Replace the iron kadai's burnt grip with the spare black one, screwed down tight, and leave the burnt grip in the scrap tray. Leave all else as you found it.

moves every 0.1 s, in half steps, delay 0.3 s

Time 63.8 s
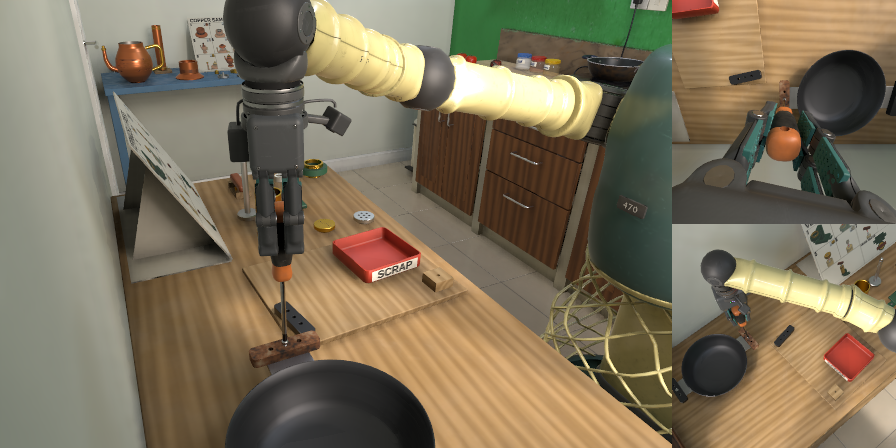C528 R484570380500600500519500402031e540547481

hold
R502488499
R502472499
R502456501
R508452506500504500500
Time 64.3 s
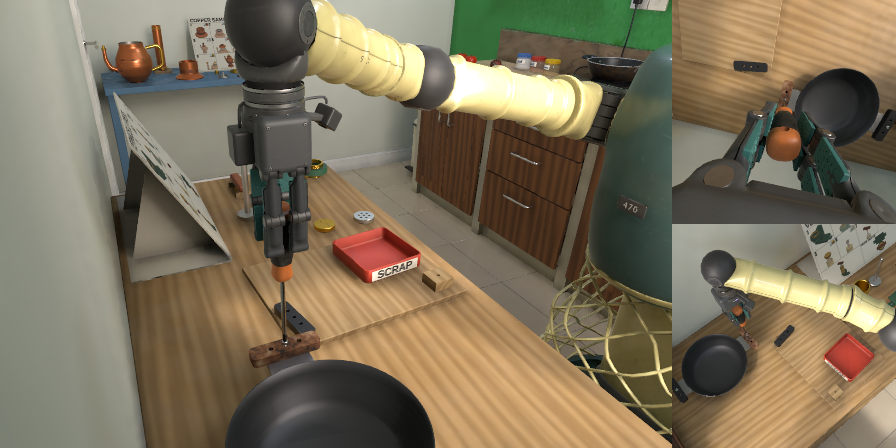C528 R484570380500600500539500408031e540547481

R524466524500520500500e490472538
R542484546500536500500e473464587
R565494567500552500500e471446625
R581500581499562498500e474448636
R589502587499568498500
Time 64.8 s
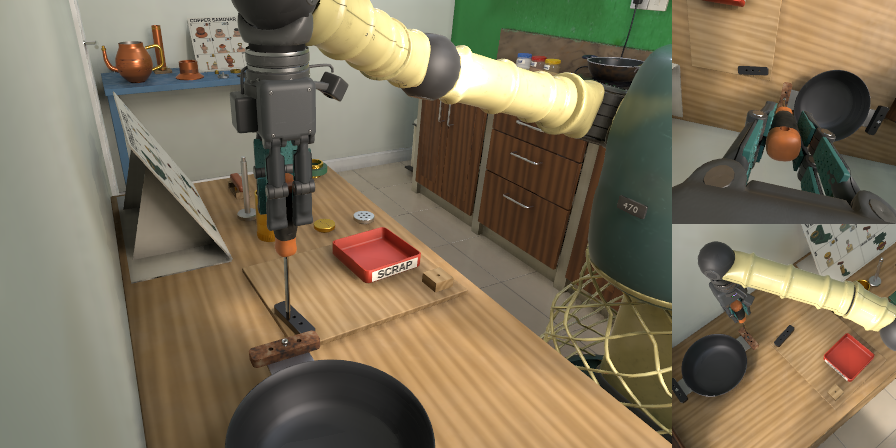C528 R486561382499600500533500406031e541541483

R590504589499568498500
R590502589499568498500
R589500587499570498500
R589500587499570498500
R585504588499568496500
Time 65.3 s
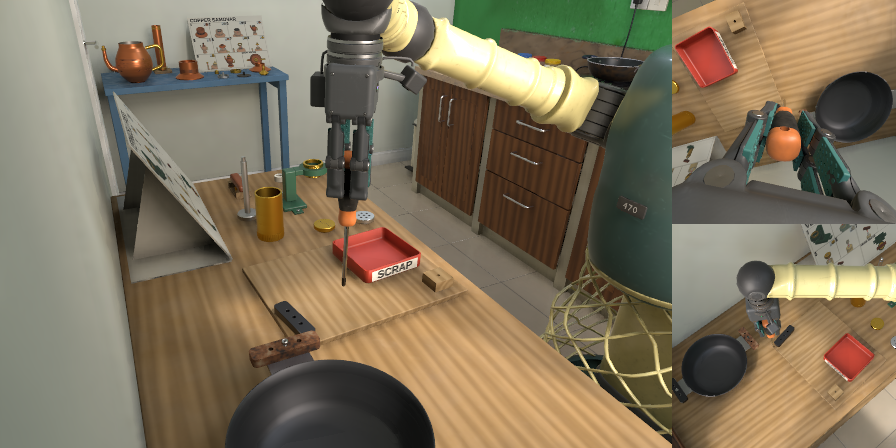C528 R507561402498600500479500402031e534530517

R584508584499566498500
R578516578501562498500
R568524564501552498500
R554534551501542498500
R544542546499536498500e502510545
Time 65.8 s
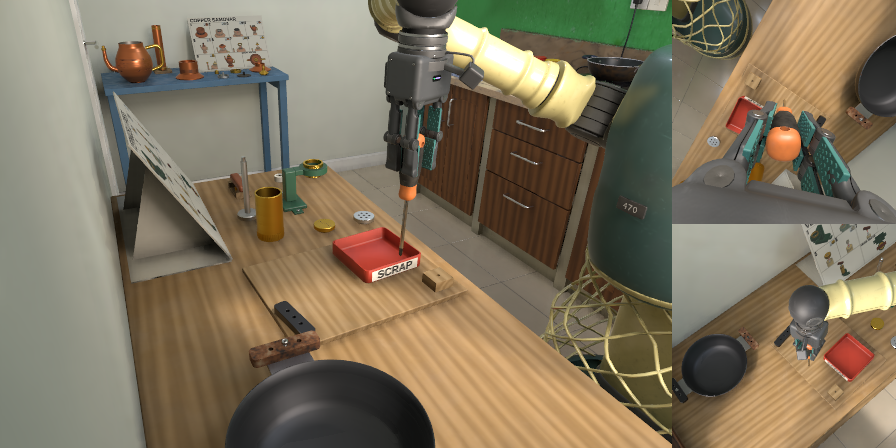C528 R531563425499600499425499434031e536524544

R540546539500530500500
R532540531500524500500
R521530523499516498500
R512516511499508498500
hold
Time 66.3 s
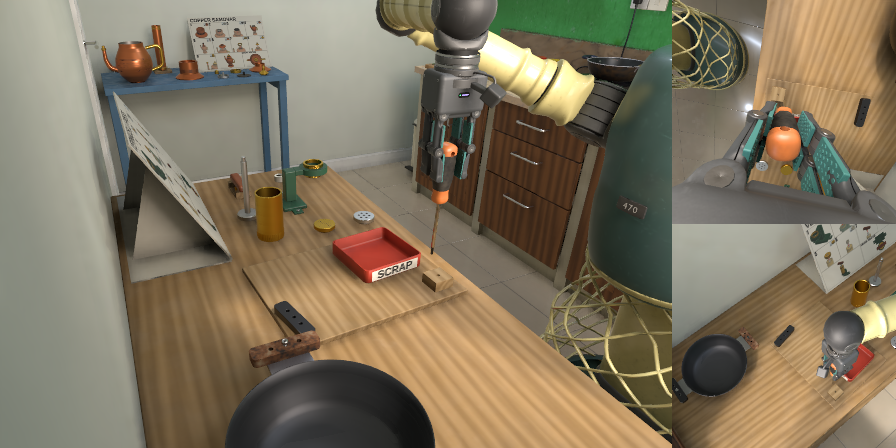C528 R545572439499600500406499467031e538524559

R502500499
hold
hold
hold
hold
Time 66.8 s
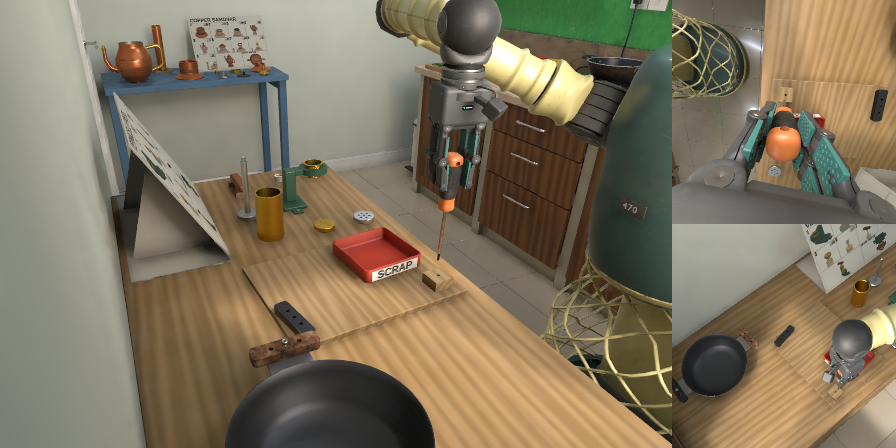C528 R548577442500600500403500475031e538525562

hold
R501502498
R501506496
R501510496
R503510495
R503508495
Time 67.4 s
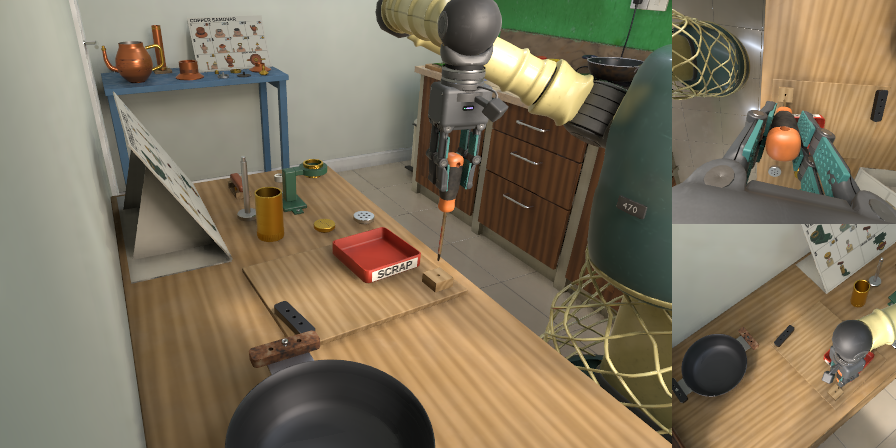C528 R548577442500600500403500474031e538525562

R503508495
R501508496
R501508496
R501508496
R503508495
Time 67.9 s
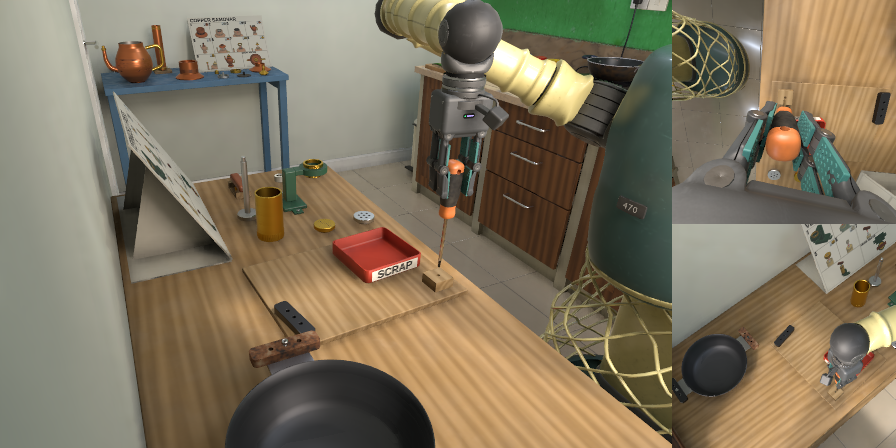C528 R549580441500600500403500475031e538526561

R501508498
R502508499
R500510500
R499510498
R501510498
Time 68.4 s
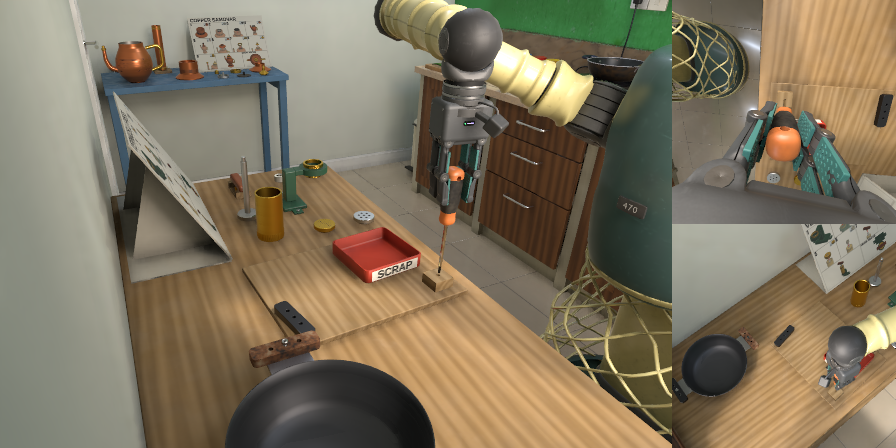C528 R549582440500600500403500474031e537526560

R502508499
R502508499
R502510499
R502512499
R502510499
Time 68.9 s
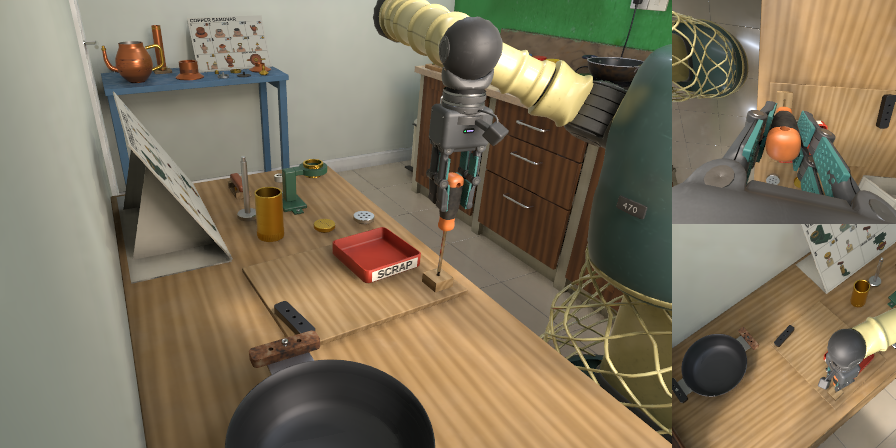C528 R549585440500600500403500474031e537527559

R502508499
R502510499
hold
hold
hold
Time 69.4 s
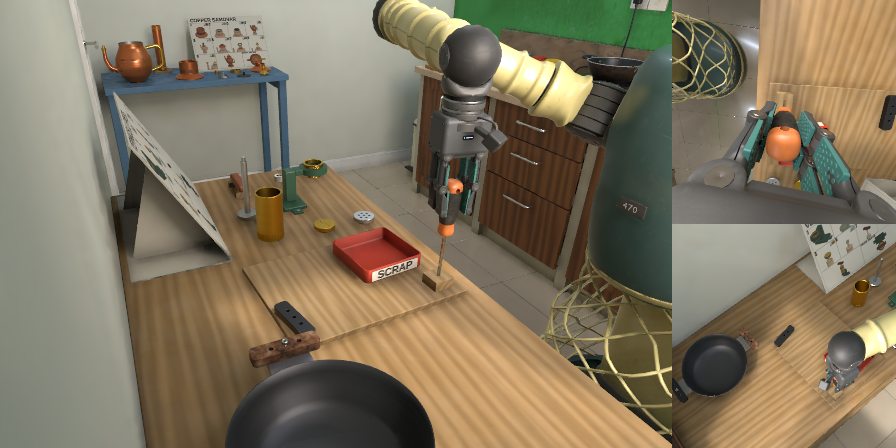C528 R549588440499600500403499474031e536528559

R499502498501502498519
hold
R502502499499500498500
hold
R502498491
R507498473e494502473
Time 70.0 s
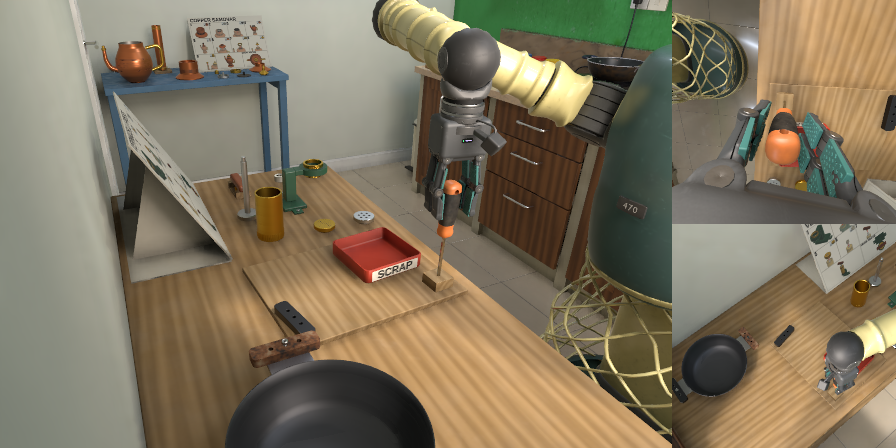C528 R549589439500600500403500475050e536528559

R511500451
R514500432500502500500
R496500420496512501500
R462502419489528499500
R427504425483542499500
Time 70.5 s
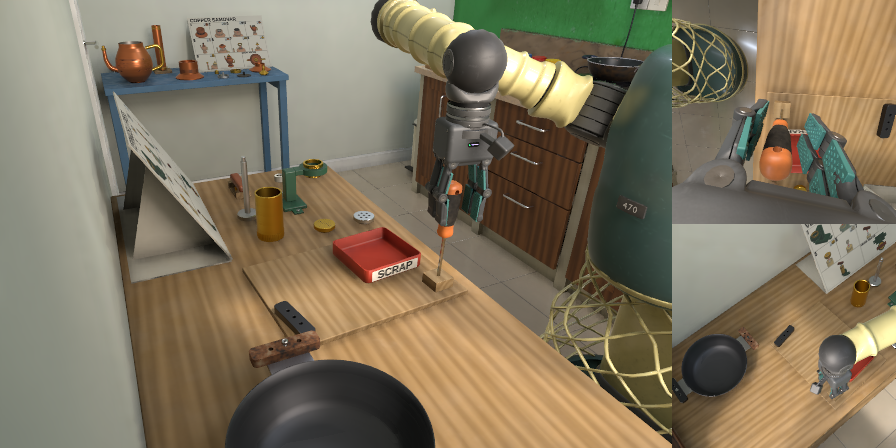C528 R550588432501600500403501475050e535529553

R406504431479552500500e492518477
R397504431478558502500e493518481
R395504432476558505500e496512478
R396504434477558508500e498504471
R397502436478558510500e501500466
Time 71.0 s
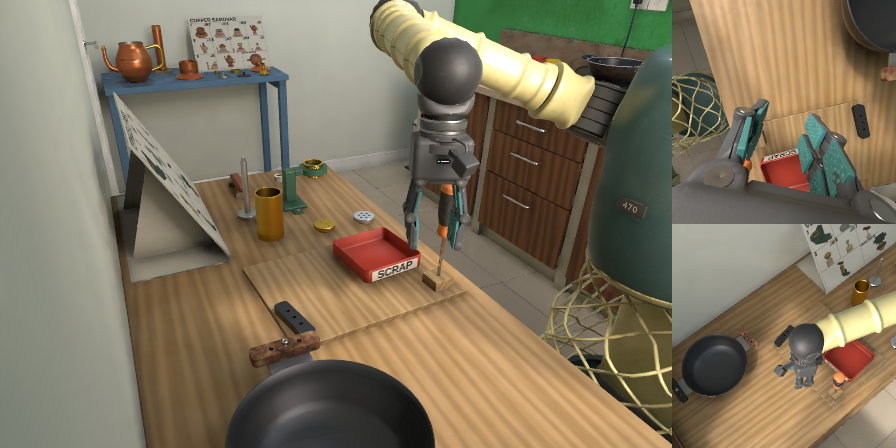C528 R535589412500599488400501509050e533529540

R398502435479558514500e503498458
R398504435480558516500e504496449
R400504435480558518500
R403504436483558519500
R410506440487552518500
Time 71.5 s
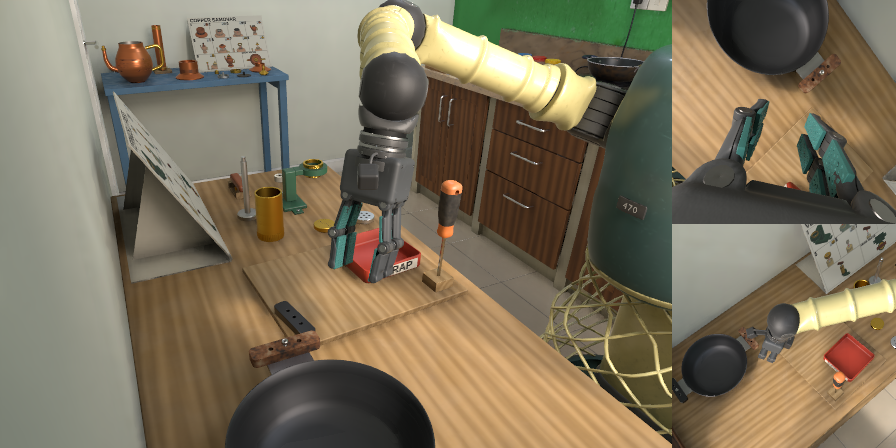C528 R507590395482595475419500558050e533531530

R424514451488544518500
R446524465491532513500
R472530483496518507500
R489526497497508505500
R496512501
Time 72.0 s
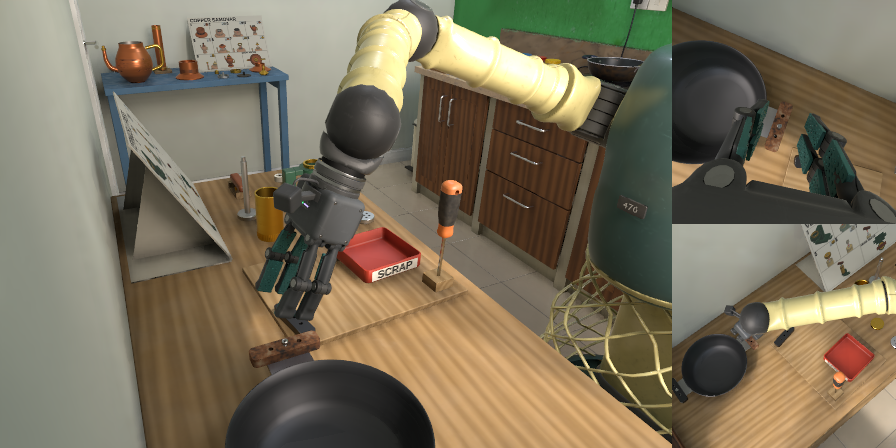C528 R484593379459588478453500588050e536530510

hold
hold
hold
hold
hold
R502500499
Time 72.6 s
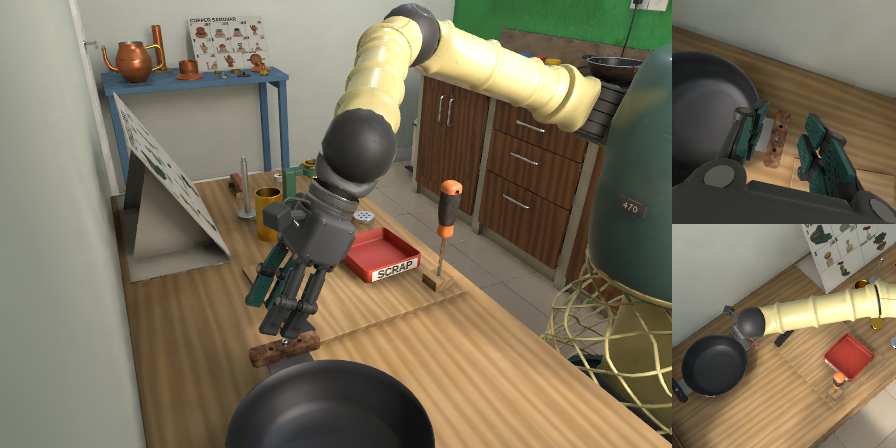C528 R481597378455587479458501591050e536532506

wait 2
R500514500501500502483
R501530502
R502540501
R502540501
R502534501
R500526500
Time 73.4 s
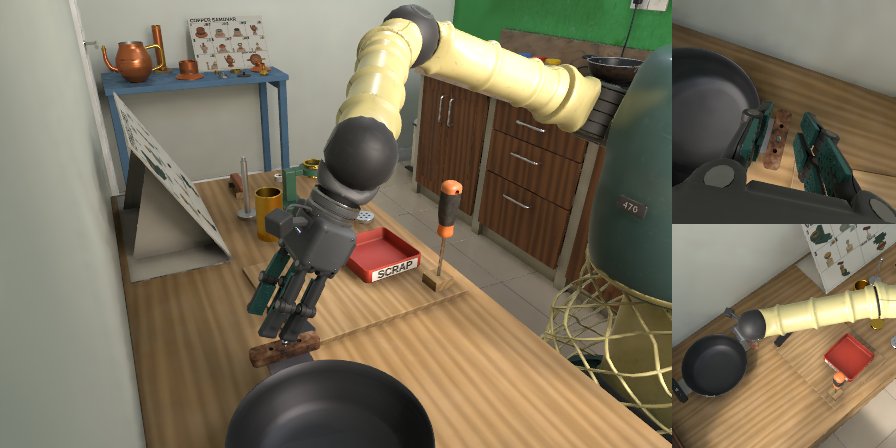C528 R482600378455587479458500591034e535533506

R500514500502498499500
hold
R502500499500500500500
hold
R500500500500500500467
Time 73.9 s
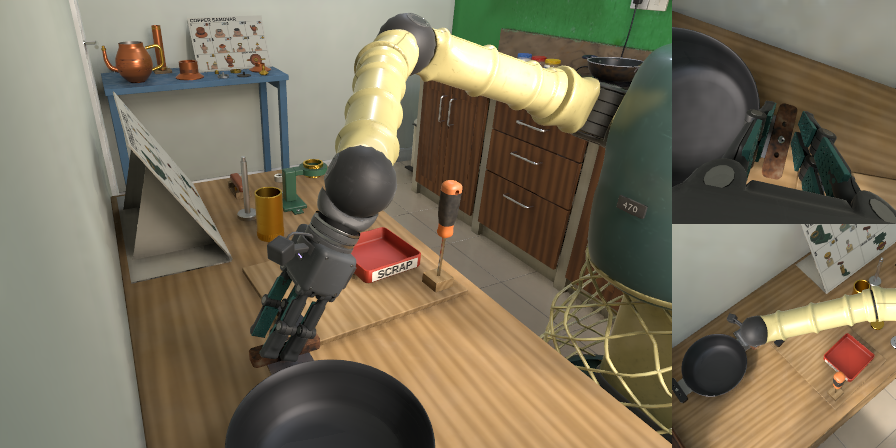C528 R482608379455587479458500591033e534536506

hold
hold
hold
hold
hold
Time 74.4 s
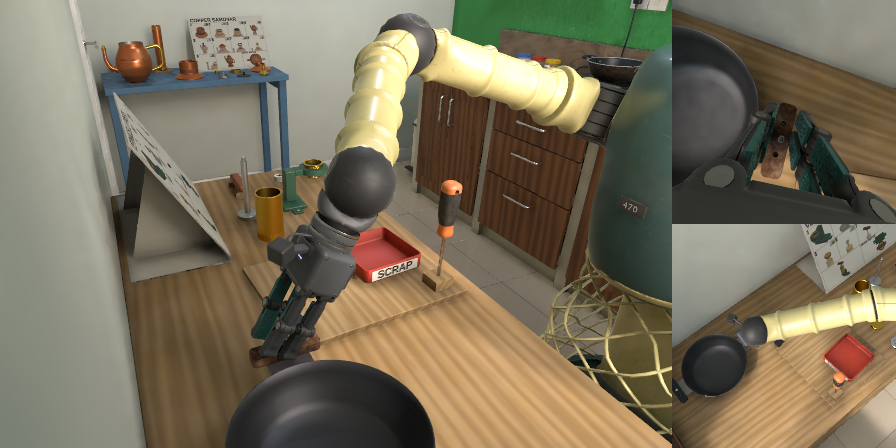C528 R482609379455587479458500591026e534536506

R500498500
R500494500
R500492500
R502490499
R502492499
hold
R500498500
hold
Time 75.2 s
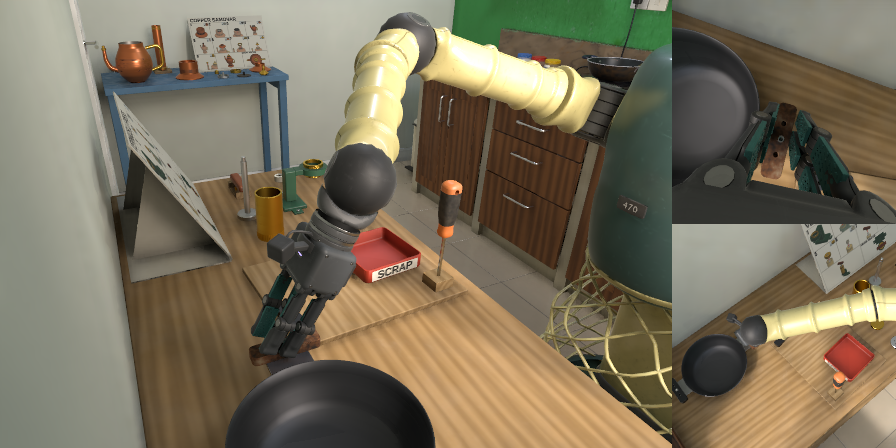C528 R482608379455587479458500591025e535536506

hold
R500482500
R501466502
R509458516500492500500
R519462536500482500500
R532476568500470500500
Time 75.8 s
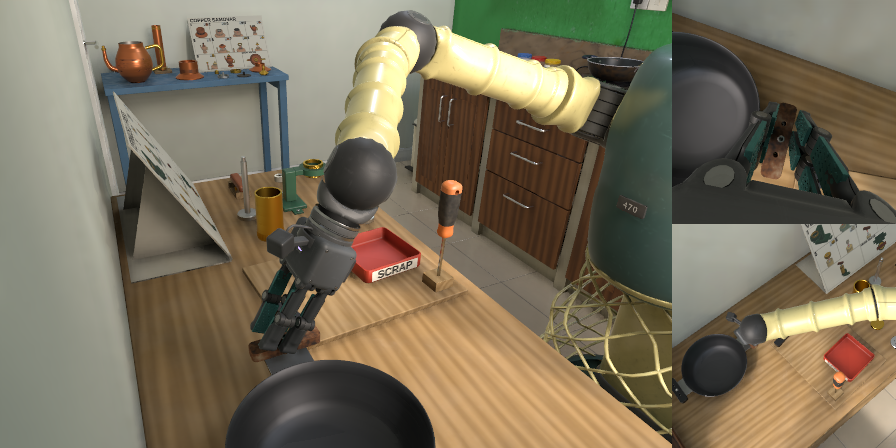C528 R482605379455587479458500591025e535535506

R542492590499458498500
R548502603499452498500
R551504606501450498500e490522646
R553502606501450498500e495532645
R553502606501450496500
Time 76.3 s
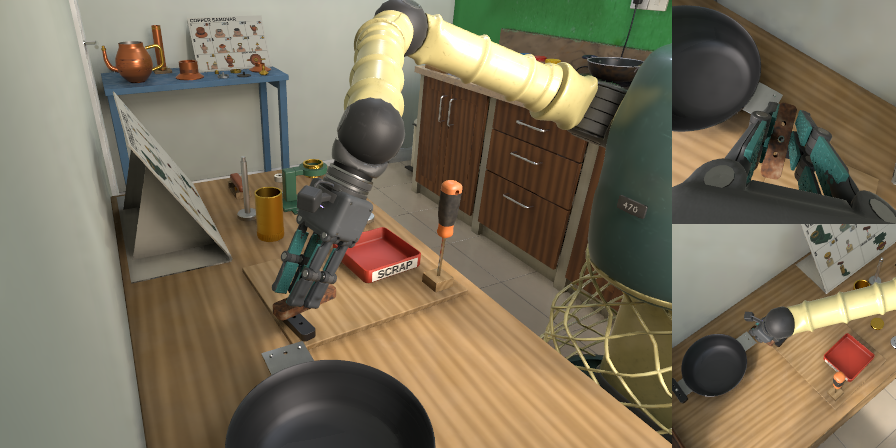C528 R489598394461586468436499577025e533530526

R551504608501450496500
R553504607501448498500
R553504607501448498500
R553504607501450498500
R554504609501450498500
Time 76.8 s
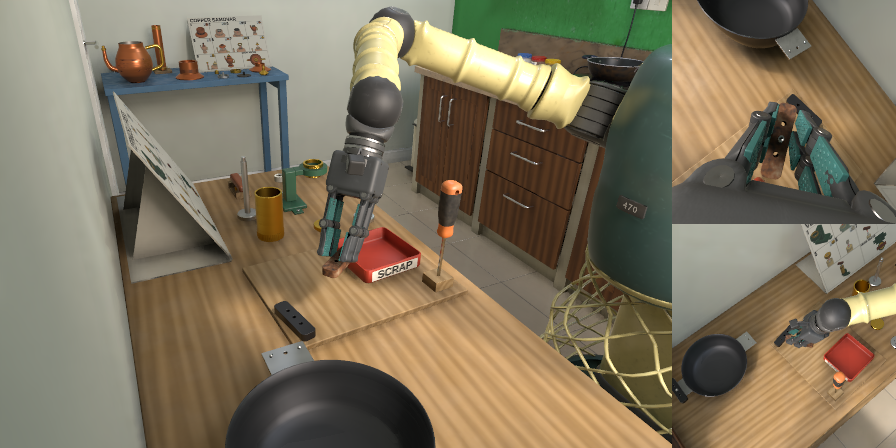C528 R502598419477586455411499545025e534537564

R553504606501450498500e533552603
R547506593501456498500
R536516575503464497500
R523526545503476497500
R512532520
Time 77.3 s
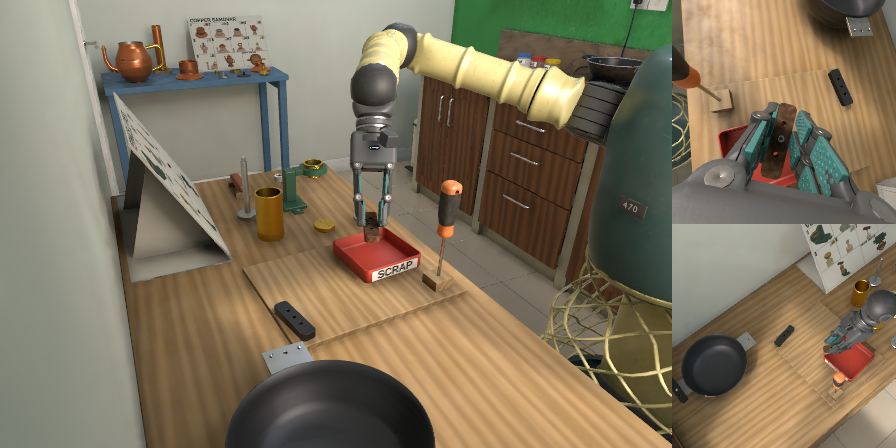C528 R517599448498586449400498501025e542549595

R504522505
hold
R500500500
hold
hold
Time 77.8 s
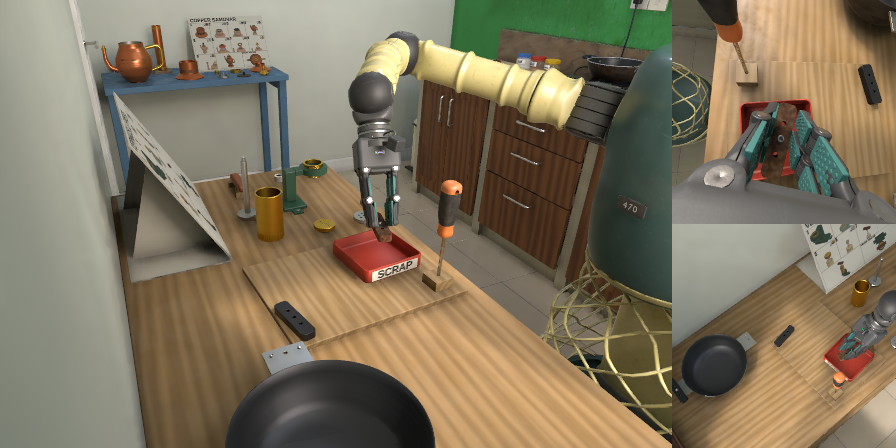C528 R522605459508587451401500483025e546555604

hold
R498512499
R495528495
R495550495
R497560497
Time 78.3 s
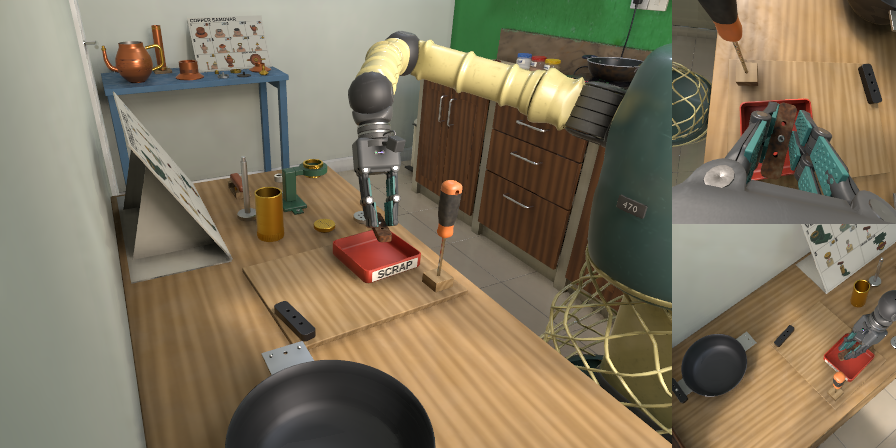C528 R522605459508587451401500483025e546555604

R499552498
R500536500
R502524499
R502516499
R500510500
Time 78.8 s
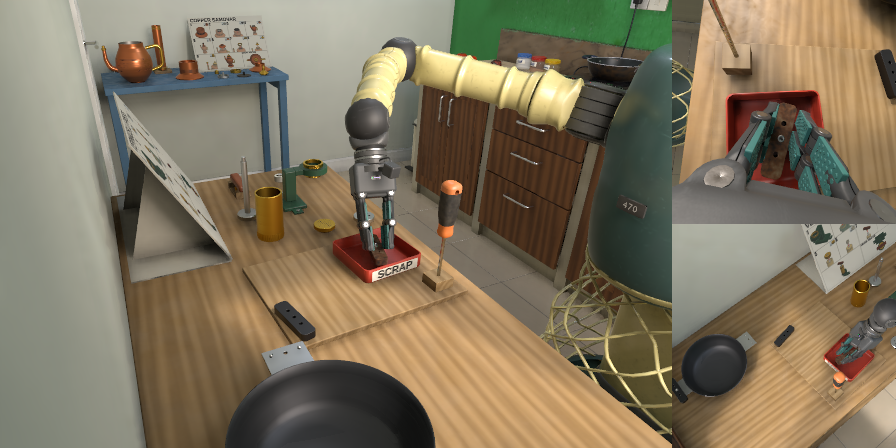C528 R521617458508587451401500483025e545559603

R500504500500498500500
hold
hold
hold
hold
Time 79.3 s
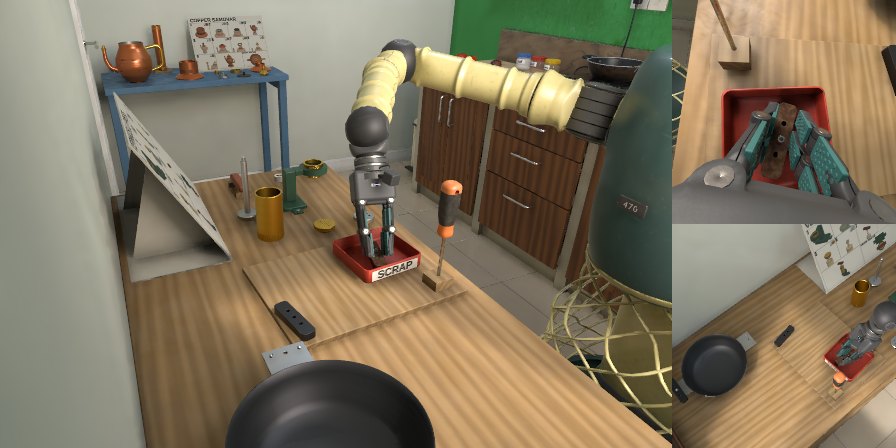C528 R521621459508587451402499483025e545560603

hold
R500500500500500500500
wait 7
R500500500500500500514
R500500500500500500509
hold
hold
hold
hold
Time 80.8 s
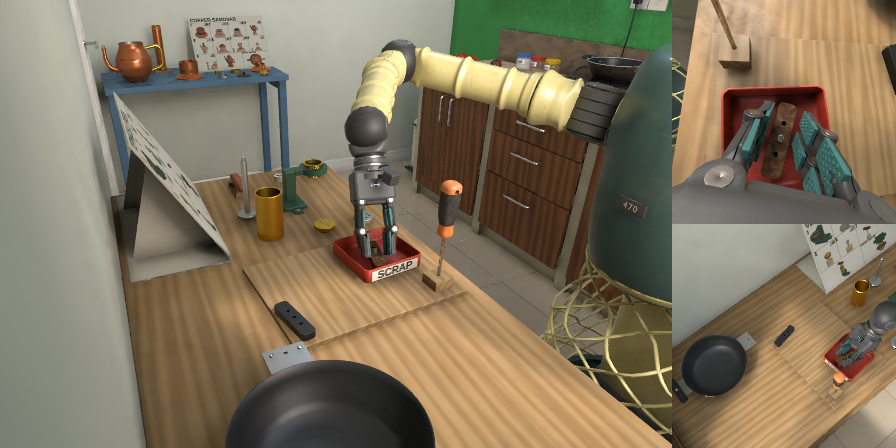C528 R520621459508586451402499482039e545560603

hold
hold
R501498498
R501492498
R501484498
R499480498
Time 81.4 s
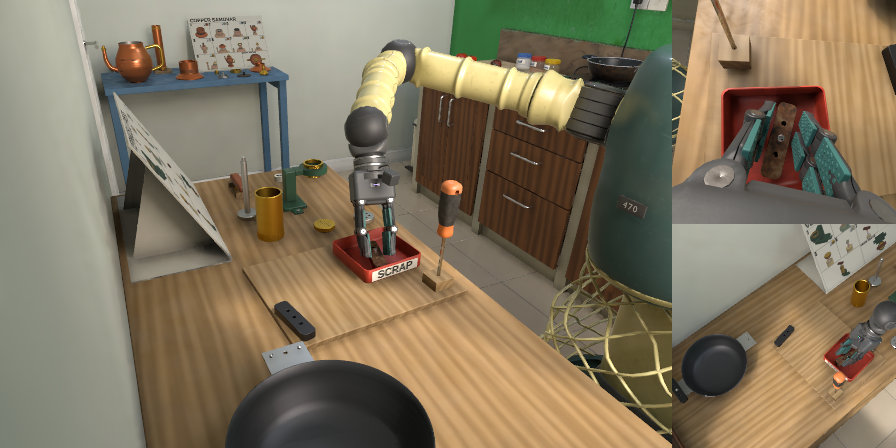C528 R520621459508586450402499482034e545560603

R499482496
R499490498
hold
hold
R502500499500500500484
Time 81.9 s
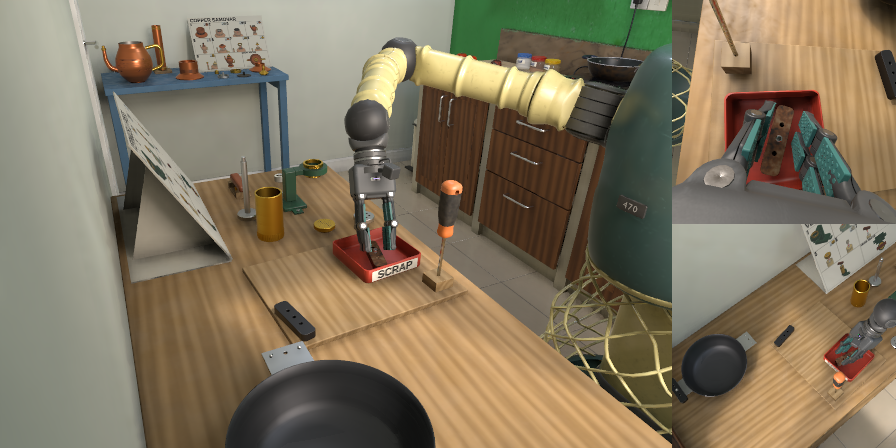C528 R520617458508586450402499482034e545559603

hold
hold
hold
hold
R499504498
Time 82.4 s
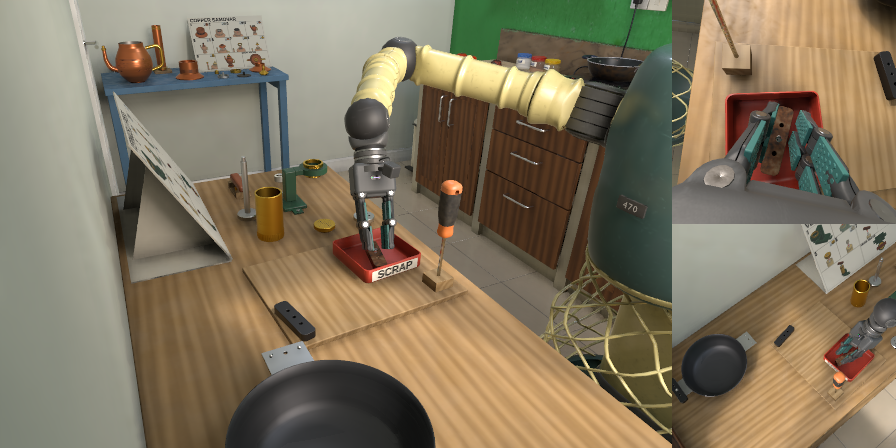C528 R520617458508586450402499482019e545559603

R499508498
hold
hold
R502498499500500500482
hold
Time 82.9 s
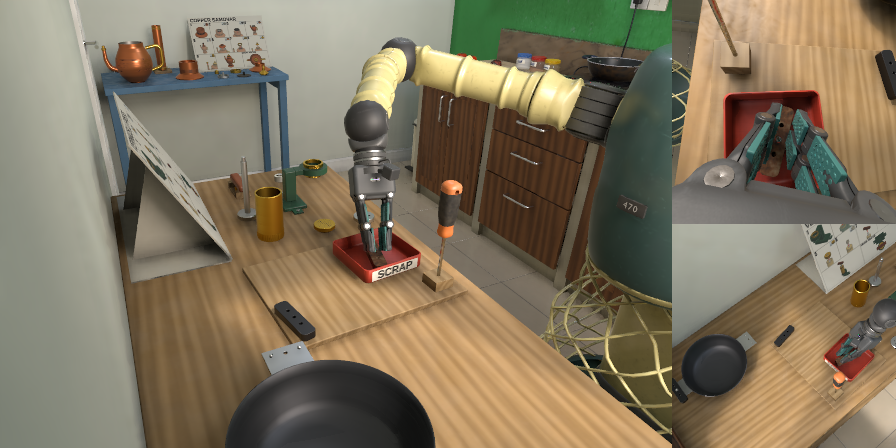C528 R520618458508586450402499482018e545559603

hold
hold
hold
hold
R500486500
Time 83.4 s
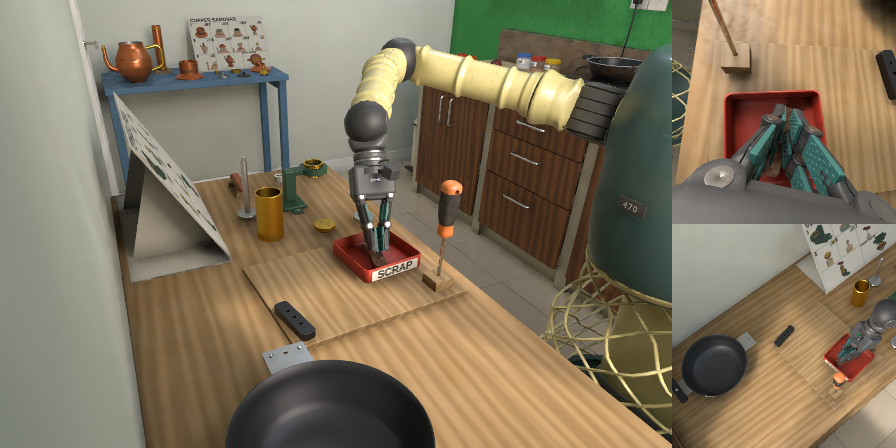C528 R520618458508586450402499482008e545559603

R500470500
R499458498
R495456491
R476466467
R458480441
R443496423
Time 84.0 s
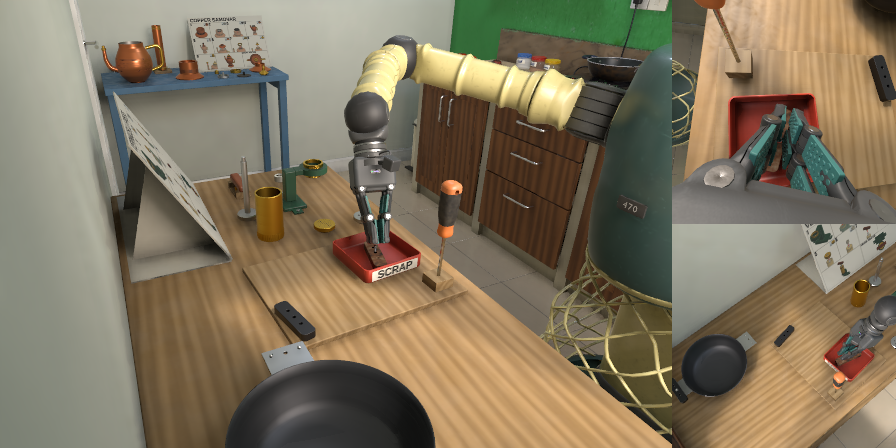C528 R520613458508586450402499482008e545557603

R437502416
R436506414e462504409
R439506416e467504412
R452506433e476504430
R467502455e484504452
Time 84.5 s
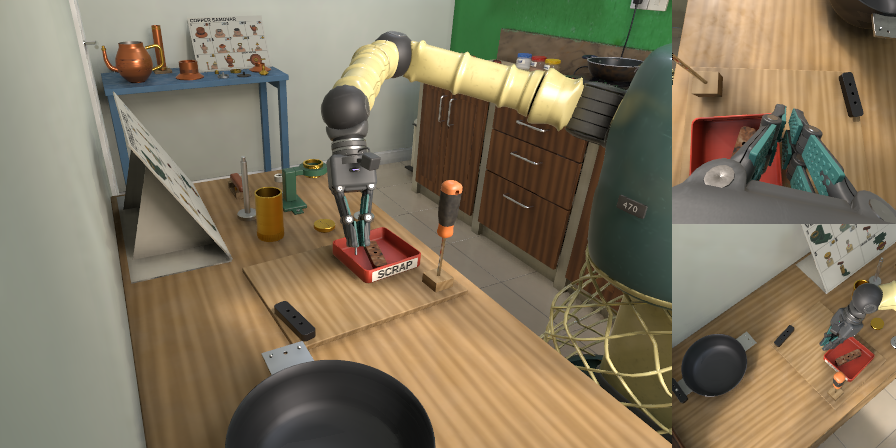C528 R508608443509587451402500482008e537553587

R484500480
R494500493
hold
hold
hold
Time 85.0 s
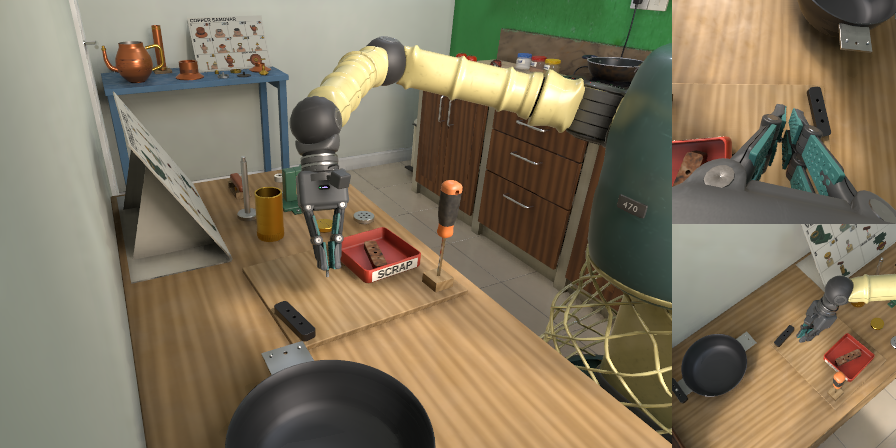C528 R497609429509587451402500482008e531554571

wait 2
R491500484
R480502466
R467504443502502499500
R457504429
R457508429
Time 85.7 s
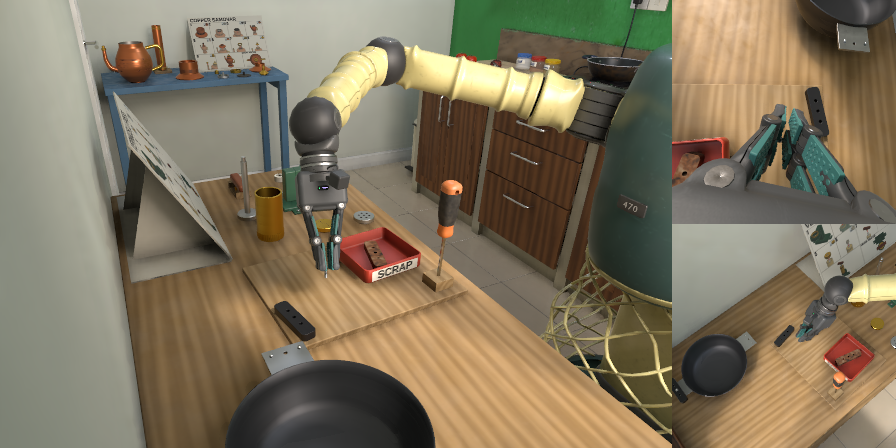C528 R496609427508586450402499482008e531555569

R464514440
R476520461
R488524480
R496518495
R500506500500500500500
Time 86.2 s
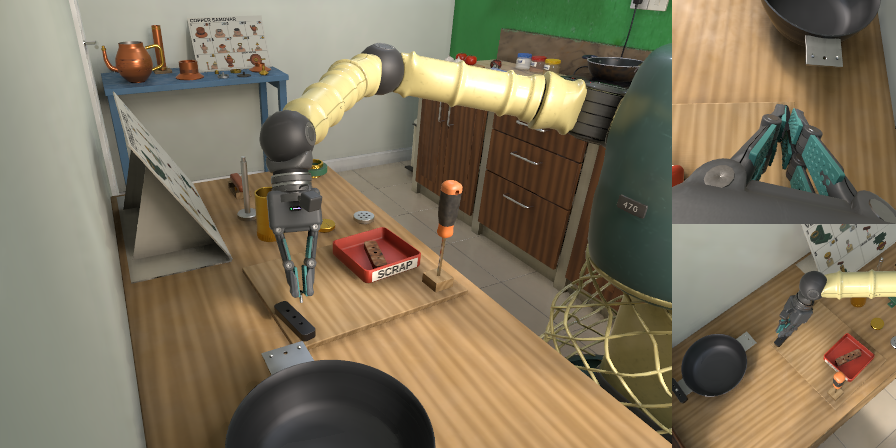C528 R486611411509587451401501483008e527556550

hold
hold
hold
hold
R500502500
